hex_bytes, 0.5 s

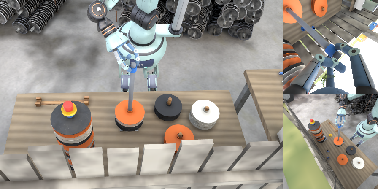R 16 877 794, 57 61 -55, 43 -79 -43, 34, tips 0 28 102, 21 9 149, -22 10 150. Base. Camera 1335, 6 80 59, 100 -7 0

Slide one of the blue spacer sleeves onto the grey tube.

7ED367B85800800800DCC800800800800800800800800800800800800
